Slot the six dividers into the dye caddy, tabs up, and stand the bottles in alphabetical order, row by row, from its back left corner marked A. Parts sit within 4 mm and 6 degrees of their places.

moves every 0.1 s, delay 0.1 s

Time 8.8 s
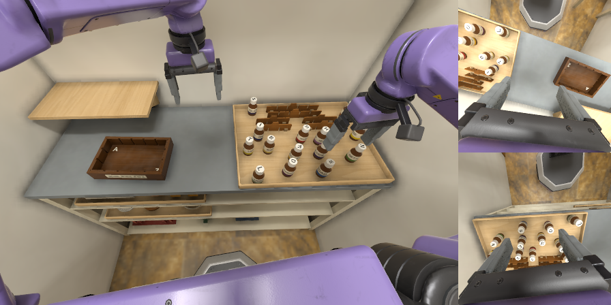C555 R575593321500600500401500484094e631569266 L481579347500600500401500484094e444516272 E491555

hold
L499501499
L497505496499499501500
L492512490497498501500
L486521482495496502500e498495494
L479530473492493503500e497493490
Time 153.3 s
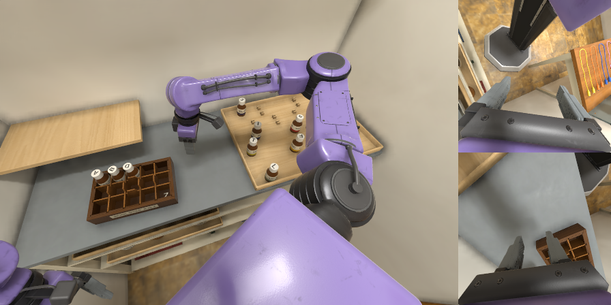C555 R472627345492600501496500400046e557565349 L433622230535586464482468407094e438504211 E456555

R571500517499513495500
R571500518499514495500
R571501518499514494500
R571501518498514494500
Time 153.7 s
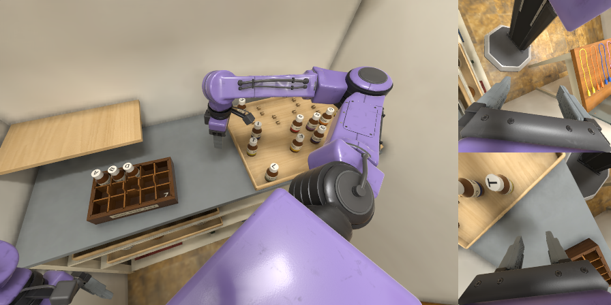C555 R496626351497600501480500402046e579569341 L433622230535586464482468407094e438504211 E456555

R570501517498513494500
R570501517498513495500
R570500517499513495500
R571500517498514495500
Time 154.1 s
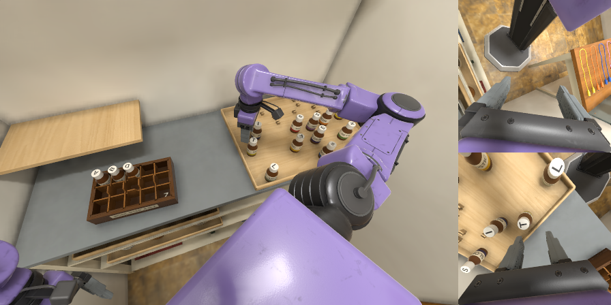C555 R520627357502600499465500406046e595576328 L433622230535586464482468407094e438504211 E456555

R571500517498514494500e526510462
R571501518498514494500e521507465
R571501518498513494500
R571501518497513495500
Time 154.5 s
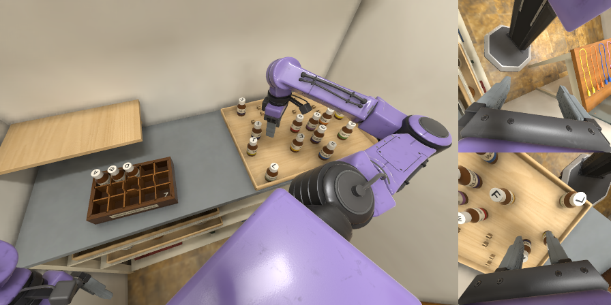C555 R544626363507600496451500413046e604581315 L433622230535586464482468407094e438504210 E456555

R571501517497514495500
R571502517497513495500
R571503517498512496500
R570504517498510496500e504507487
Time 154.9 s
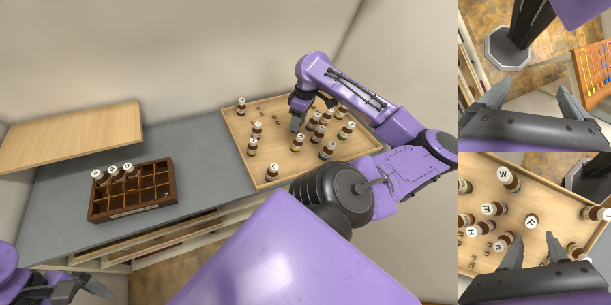C555 R567627369510599491438499422046e608583306 L433622230535586464482468407094e438504211 E456555

R569505517499508497500
R560508514499506498500
R548511511
R532513507
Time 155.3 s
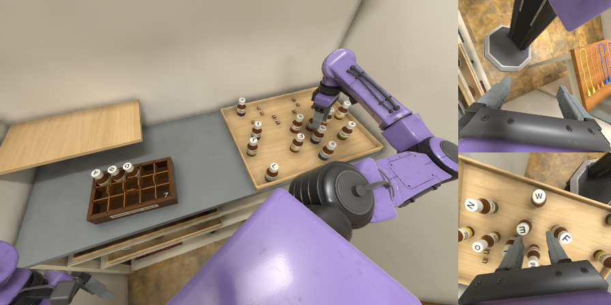C555 R587629374512599488431499427046e609585302 L433622230535586464482468407094e438504211 E456555

R517512504
R507508502
hold
R500501500500500499500
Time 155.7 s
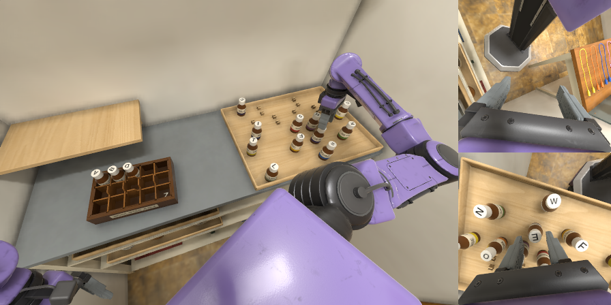C555 R595633376512599488430499428046e609587302 L433622230535586464482468407094e438504210 E456555

hold
hold
hold
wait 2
R501508499
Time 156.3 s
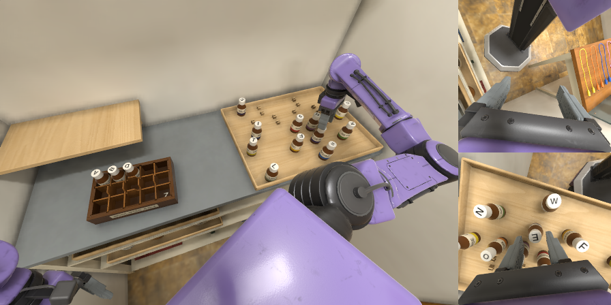C555 R595633376513598488430500428046e609587302 L433622230535586464482468407094e438504211 E456555

R501516498500501500500
R501522498e498513497
R500523499e498513497
R500519500
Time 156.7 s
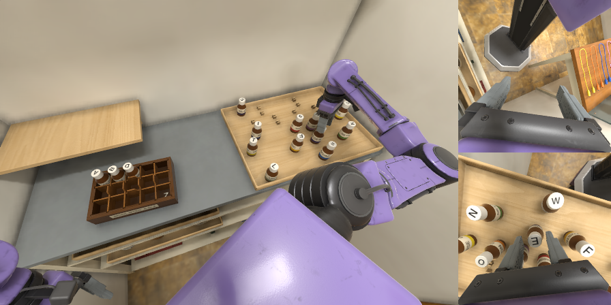C555 R596638375513598487430500429046e609589301 L433622230535586464482468407094e438504211 E456555

R500513500
hold
hold
hold
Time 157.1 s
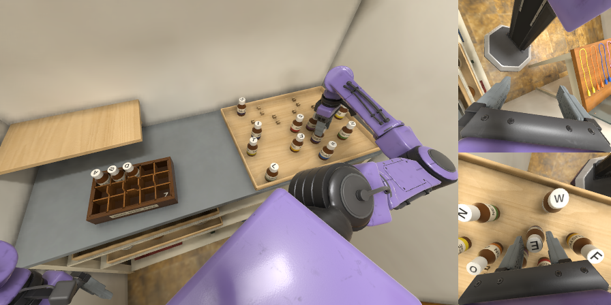C555 R596642376513598488430500429046e608592301 L433621230535586464482468407094e438504210 E456555

R500500500500500500460
R500500500500500500460
R500500500500500500460
R500500500500500500490
R500500500500500500490
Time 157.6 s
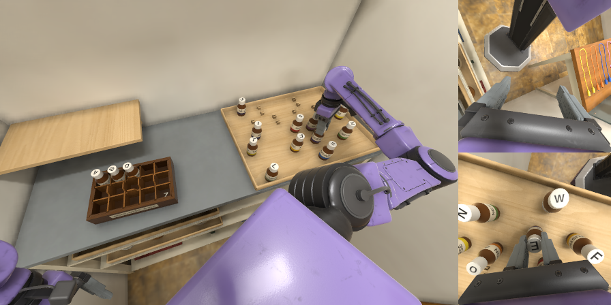C555 R596642376513598488430500429028e608592301 L433622230535586464482468407094e438504210 E456555

R500500500500500500490
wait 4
R500486500
R499471499
R496453499500499500500
R490444497500497500500
R478442495500495500500
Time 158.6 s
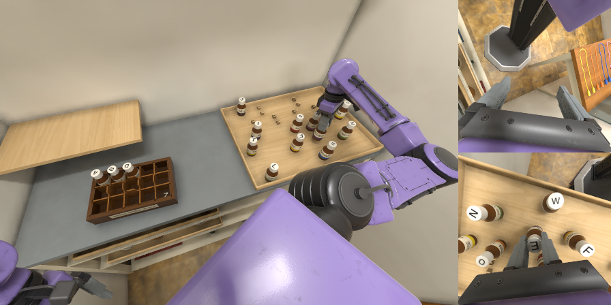C555 R595634375512598488430500429028e609588301 L433621230535586464482468407094e438504210 E456555

R465448491500493500500
R452462488499491500500
R443476486499490500500e497484512
R437488484499488500500e495491515
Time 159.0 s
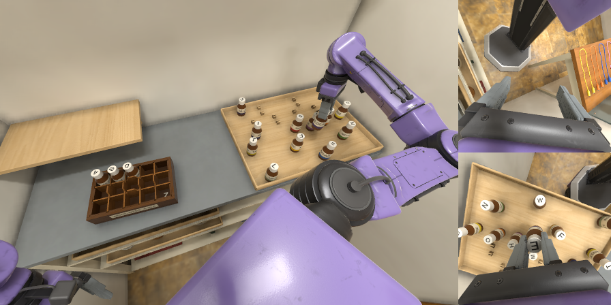C555 R585616373513599490435501424028e610579303 L433622230535586464482468407094e438504210 E456555

R434495484500488500500
R433499483500487501500
R433500483499487501500
R433500482499487501500
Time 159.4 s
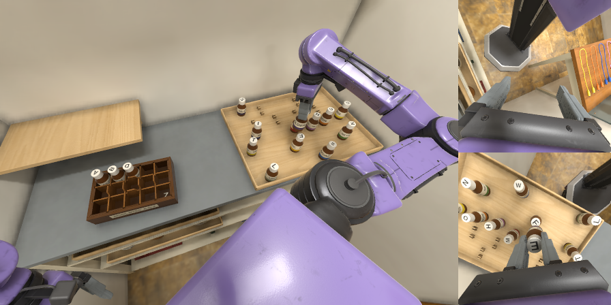C555 R567614368515598491445501416028e608576309 L433622230535586464482468407094e438504210 E456555

R433500483499488500500
R433500483500488500500
R434500483500487500500
R434500483500487501500
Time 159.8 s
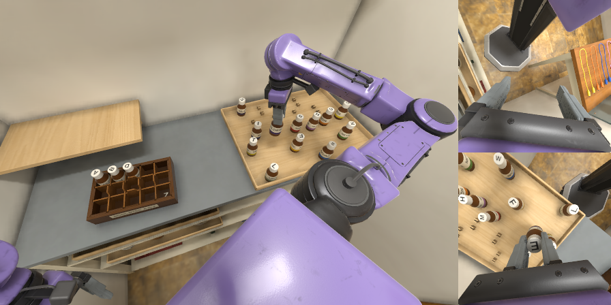C555 R541614362517598493460500408028e601573320 L433622230535586464482468407094e438504210 E456555

R434500483500487501500
R433500483500488501500
R433499483500488501500
R433499483500488501500
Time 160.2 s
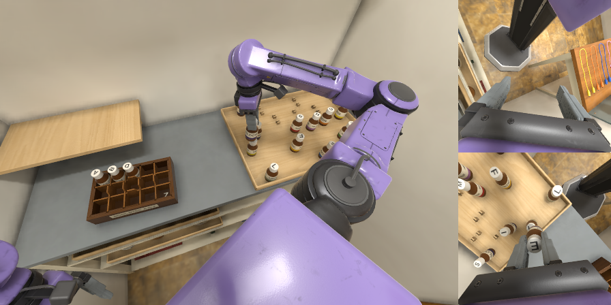C555 R518614356517598496474500403028e588572334 L433622230535587464482468407094e438504210 E456555

R433499483500487501500
R433500483500487501500
R433500483500487500500e438496523
R434500483501487500500e435499518
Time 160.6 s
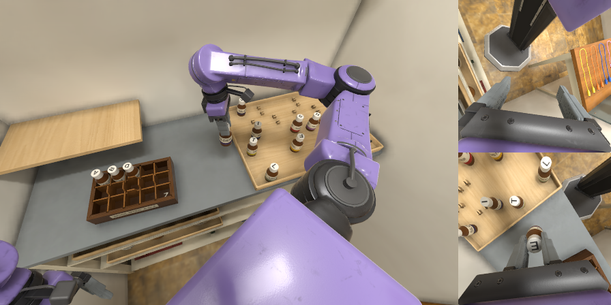C555 R498614351518598498487500401028e569570346 L433622230535586464482468407094e438504210 E456555

R433501483501487501500e435502513
R433501483500487501500e433500507
R433502483500488501500e434502502
R433503483500488501500e435504497
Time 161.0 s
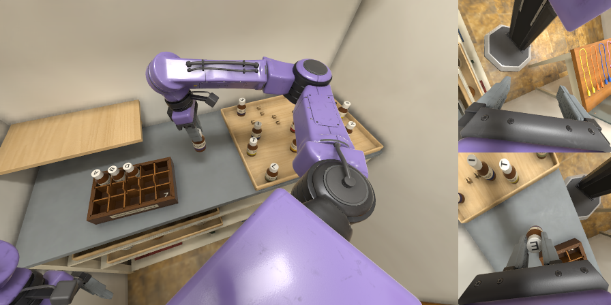C555 R473614345518598501505500400028e546570351 L433622230535587464482468407094e438504211 E456555

R433503483501488501500e434505491 Le500500500
R433505483501488501500e435506486
R434508483501489501500e437508481
R436510484500492501500e440510477
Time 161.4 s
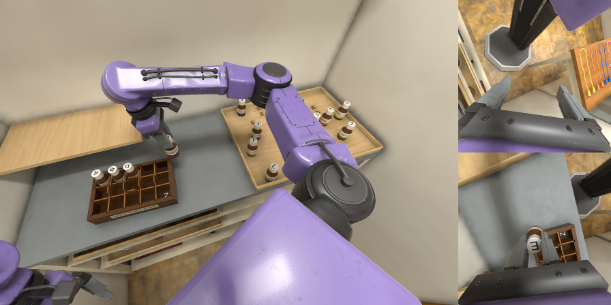C555 R450615339518598503519500402028e523571349 L433622230535586464482468407094e438504211 E456555

R441514485500494501500e444512473
R455519489
R470522493
R485519497
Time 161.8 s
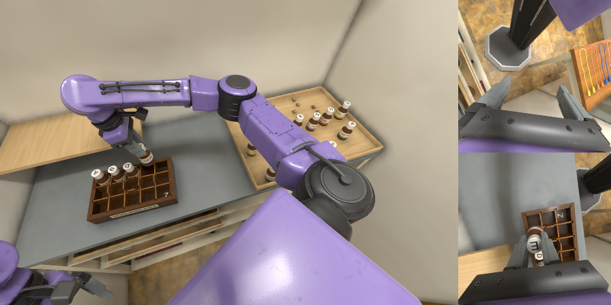C555 R430620334518598504527499404028e504574340 L433622230535586464482468407094e438504211 E456555

R494513499
R499507500
hold
hold
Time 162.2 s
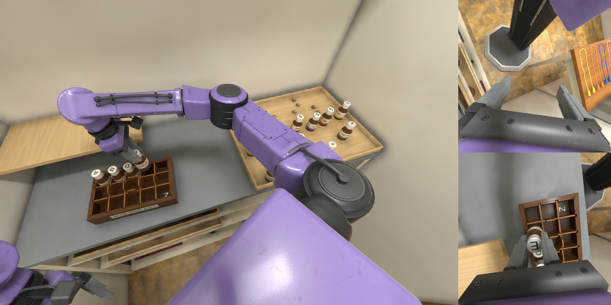C555 R426625333517598505527500404028e500577338 L433622230535586464482468407094e438504211 E456555

hold
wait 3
R500503500
R500508500
R500513500
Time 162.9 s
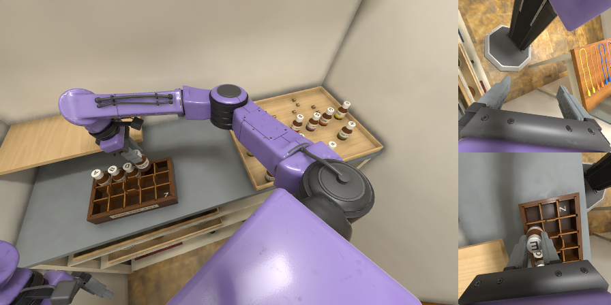C555 R426626333517598505527500404028e500578338 L433622230535586464482468407094e438504211 E456555

R500516500e501513499
R501519500
R501522500
R500524500
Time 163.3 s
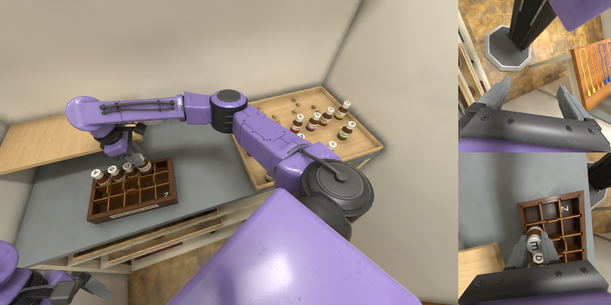C555 R426632333517598505527500404028e500581338 L433622230535586464482468407094e438504211 E456555

R500524500
R500520499
R500513499e501511498
R500507500e502507499
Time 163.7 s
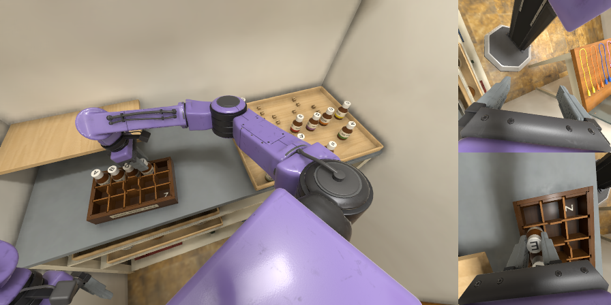C555 R426640333517598505527500404028e501585337 L433622230535586464482468407094e438504210 E456555

hold
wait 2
R500500500500499500510
R500500500500499500509
hold
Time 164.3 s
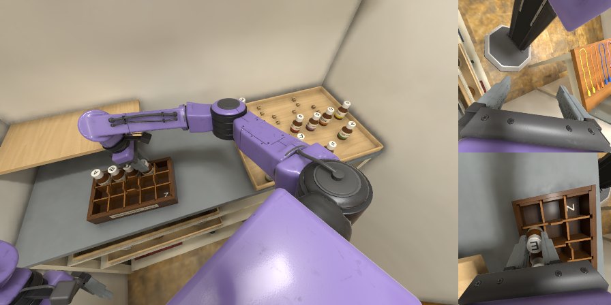C555 R426641333517598505527500404028e501587337 L433622230535586464482468407094e438504211 E456555

hold
hold
hold
hold
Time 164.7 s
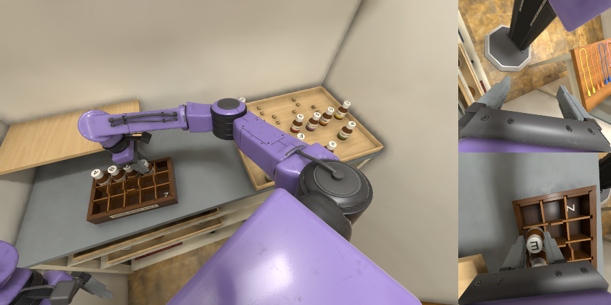C555 R426641333517598505528500404037e501587337 L433622230535586464482468407094e438504211 E456555

hold
R500492499
R500479500
R507464502500501500500e507480508
R519453504e515475514
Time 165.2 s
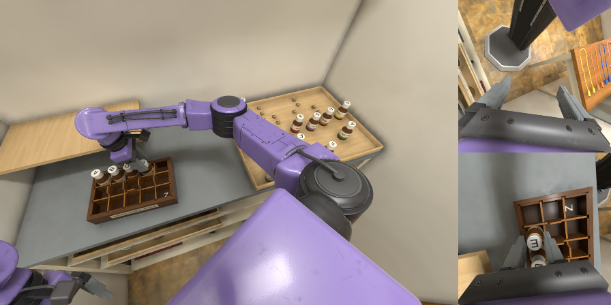C555 R426638333517598505528500404037e501585337 L433622230535586464482468407094e438504210 E456555

R534453507500503500500
R548460511500504500500
R559471513500506499509e553480525
R565479514499507499500
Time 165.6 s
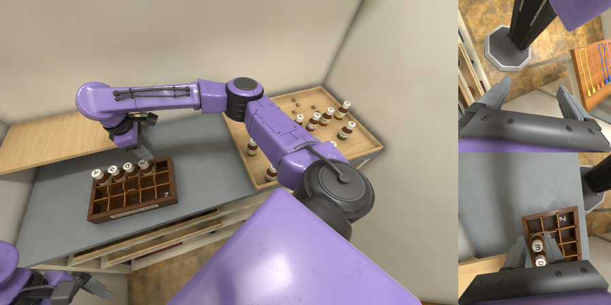C555 R438622336516599505524501403038e510577344 L433622230535586464482468407094e438504211 E456555

R567485514499507499500
R568489515499508499500
R569492514499508499500e567494507
R569494514499508499500e569499502
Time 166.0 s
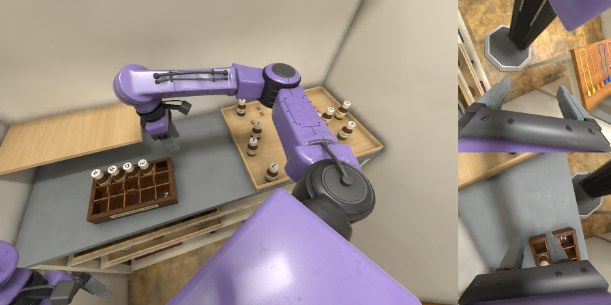C555 R461617341516599503516501401046e532572350 L433622230535586464482468407094e438504211 E456555

R569496514500508498500e568500496 Le501500499
R569498515500508498500
R569500515500508498500
R569499515499508499500
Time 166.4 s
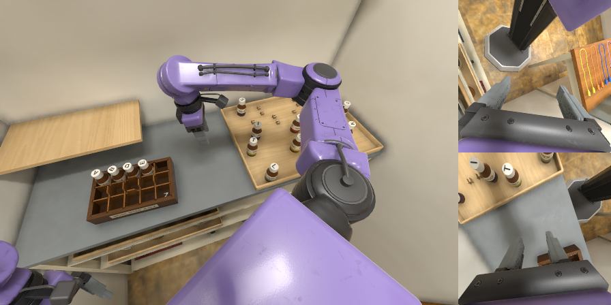C555 R481615345517599502508501400046e555571350 L433622230535586464482468407094e438504211 E456555

R569499514499508499500
R569500514499508499500
R569501514500508499500
R569502515500508499500
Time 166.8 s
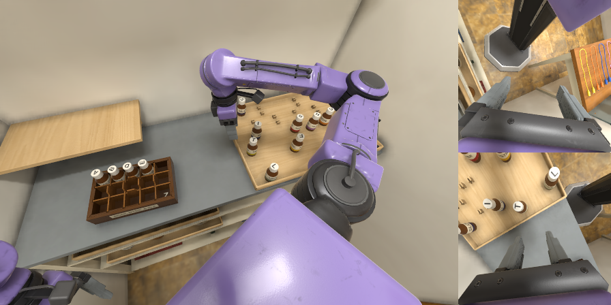C555 R507615351517599500498500400046e578571341 L433622230535586464482468407094e438504210 E456555

R569502515500508499500
R569503515500508499500e546503454
R569505514500508499500e540503452
R569507514500507499500e535502452
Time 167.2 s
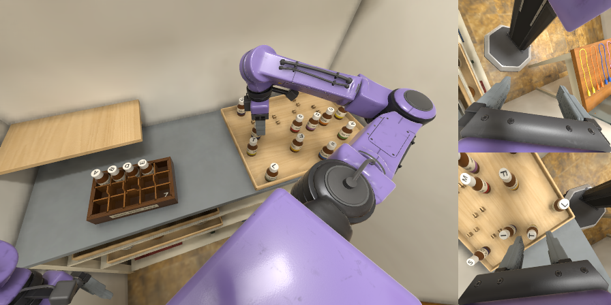C555 R531616356517599498488500401046e596573327 L433622230535586464482468407094e438504210 E456555

R569509514500507499500
R569511515500507499500
R566517514500507499500
R562524513500505499500
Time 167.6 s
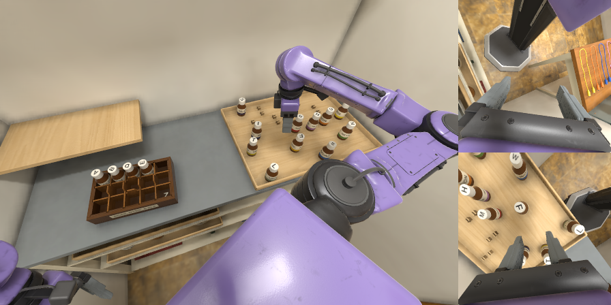C555 R554619361517599497480500402046e607574310 L433622230535586464482468407094e438504211 E456555

R550529510500504499500
R534531507
R519528504
R508520502
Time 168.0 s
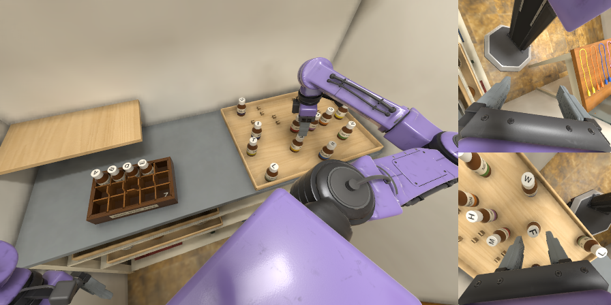C555 R569627364517598495476500403046e611579301 L433622230535586464482468407094e438504210 E456555

R503512501
hold
hold
hold
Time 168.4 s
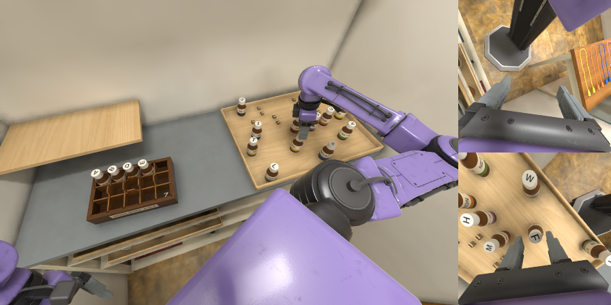C555 R571633365517598496476500403046e611581299 L433622230535586464482468407094e438504210 E456555

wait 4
R500508499500500501500e499507499
R500515499
R501522499
R500522499
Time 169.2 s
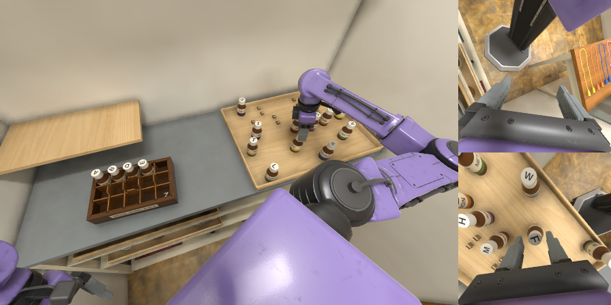C555 R571635365517599496475500403046e611582299 L433622230535586464482468407094e438504211 E456555

R500518499
R500513500
R500507500
hold
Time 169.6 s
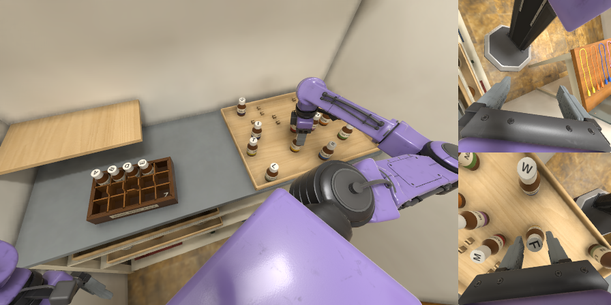C555 R571642365517599496475500403046e611584299 L433622230535586464482468407094e438504210 E456555

hold
R500500500500500500460
R500500500500500500460
R500499500500500500465
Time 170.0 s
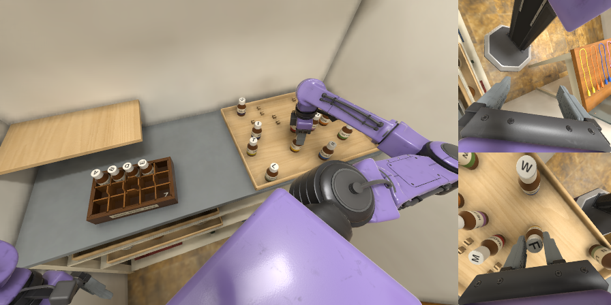C555 R571643365516599496475500403028e611584299 L433622230535586464482468407094e438504210 E456555

hold
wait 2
R500486499
R498471499
R489455497
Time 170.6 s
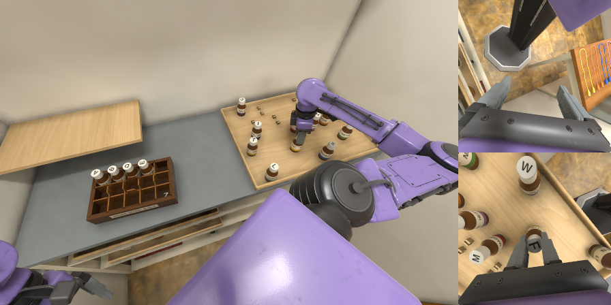C555 R571642365516599496475500403028e611584298 L433622230535586464482468407094e438504210 E456555

R477449495500498500500
R462452492500496500500
R450460490499494500500
R441470488499493500500
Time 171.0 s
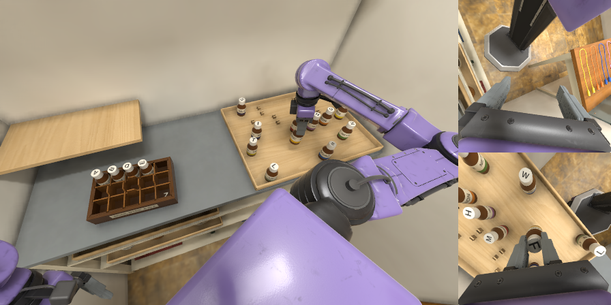C555 R565626363516599497477501403028e610578302 L433622230535586464482468407094e438504211 E456555

R436477487499492500500
R434483486500492500500
R433488485500492500500
R433491485500492500500
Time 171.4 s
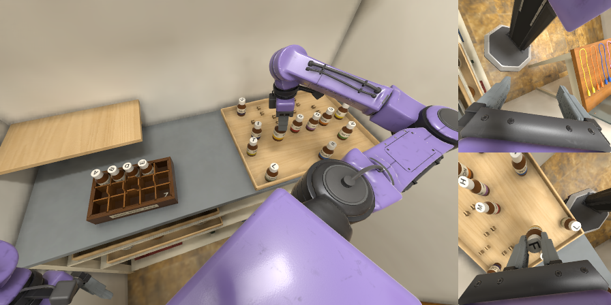C555 R544617359517599498486500401028e605573315 L433622230535586464482468407094e438504210 E456555

R432494485500492500500
R432496485500492501500
R432497485500492501500
R432498485500491501500
